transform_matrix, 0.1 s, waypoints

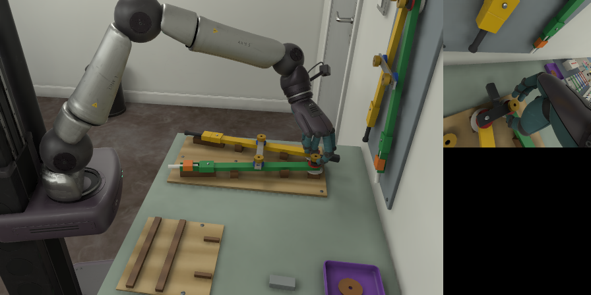R 649 -35 68, 0 0 -100, 42 -91 0, 34, tips 15 23 124, 24 72 125, 6 72 124, -10 40 60, -22 40 55. Base. Camera 334 -785 593, 9 83 -54, 99 -12 -1
matrix: 0.907 0.420 -0.005 0.649 0.420 -0.907 0.003 -0.035 -0.003 -0.005 -1.000 0.068; gripper: 0.034; thumb: 0.015 0.023 0.124; index: 0.024 0.072 0.125; middle: 0.006 0.072 0.124; ring: -0.010 0.040 0.060; little: -0.022 0.040 0.055
base: 0.000 0.000 0.000

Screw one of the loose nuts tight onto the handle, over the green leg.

matrix: 0.509 0.861 -0.002 0.651 0.861 -0.509 0.000 -0.039 -0.001 -0.002 -1.000 0.072; thumb: 0.015 0.022 0.124; middle: 0.006 0.071 0.125; ring: -0.010 0.040 0.062; little: -0.021 0.039 0.058
